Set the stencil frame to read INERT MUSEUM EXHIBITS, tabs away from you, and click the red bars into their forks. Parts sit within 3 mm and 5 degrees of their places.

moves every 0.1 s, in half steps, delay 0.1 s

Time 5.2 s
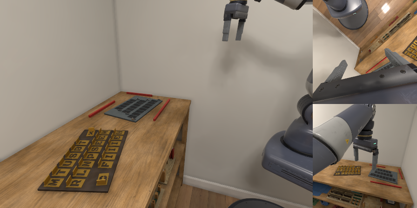C522 R578502444500600500427500432110e650472408

hold
hold
hold
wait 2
B504502505
B514505515
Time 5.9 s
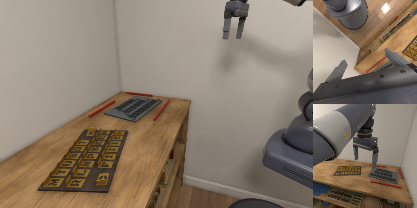C522 R578500444500600500427500432110e650469408

B526510527
B536514539
B545519549
B551522556
B556524562
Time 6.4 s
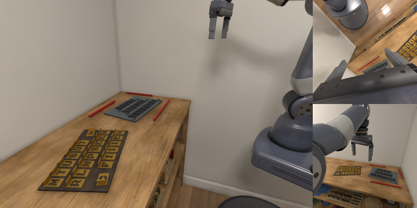C522 R559500440499600500435500424110e634469413

B559525565
B559526566
B558525564
B553523559
B546520552
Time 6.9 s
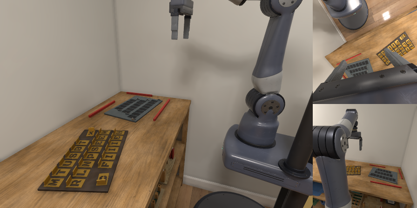C522 R515501422500600500457500410110e592469415

B538516542
B529511532
B518507520
hold
hold
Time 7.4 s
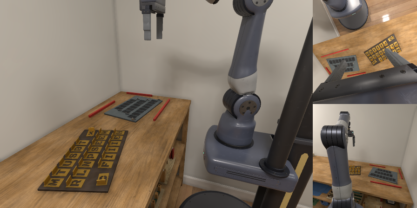C522 R496501410500600500469500405110e578469413

hold
hold
hold
hold
hold
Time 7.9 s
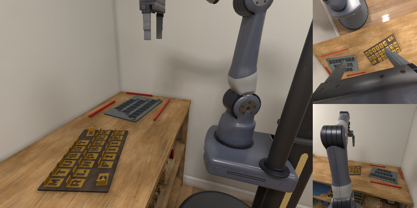C522 R497500410499600500469500405110e578469413

E490505
E464517
E431532
E403545
E391551
E400547
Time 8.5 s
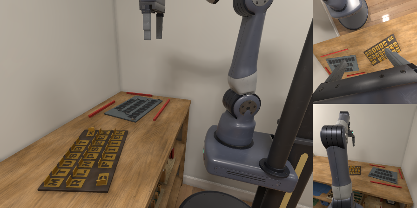C522 R497500410499600500469500405110e577469413

E429534
hold
hold
hold
hold
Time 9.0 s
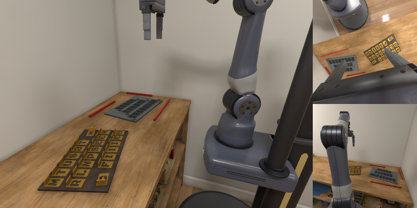C522 R497500410499600500469500405110e577469413

hold
hold
R500502500500502500460
R492520497500506500460
R481540493500514500460
R470564488500524500460
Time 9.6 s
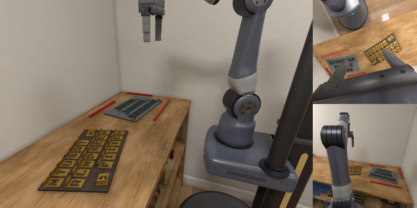C522 R495505409500600500464500407089e577469413

R462582485500530500460
R457592483500532500460
R456592481500532500460
R457590483500532500460
R457588483499532503464
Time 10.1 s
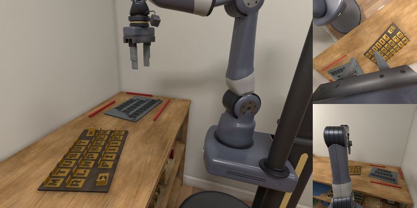C522 R484526404500600501441501419049e570470412

R457590483499534503500
R458590482500534500500
R458590482500532500500
R457590483501532502500
R457592483499532503500
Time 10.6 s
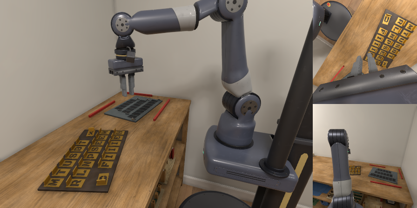C522 R472551399500600500419501441017e556474410

R457592483498532501500
R457588483500532500500
R457588483500534500500
R458590482501534502500
R458590482499532503500
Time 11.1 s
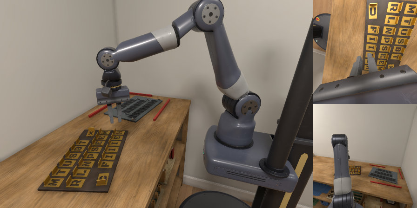C522 R459579394501600501404501472017e535484406

R458588480498532501500
R458586482500532500500
R464564484501528502500
R471536489499522503500
R481520493499514503500
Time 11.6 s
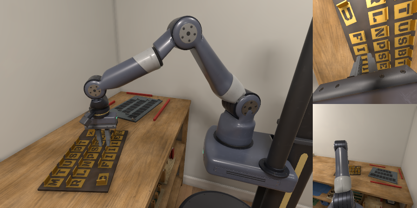C522 R449598389500600500400500497017e522495403

R490518498500508500500
R497510499
hold
hold
hold
hold
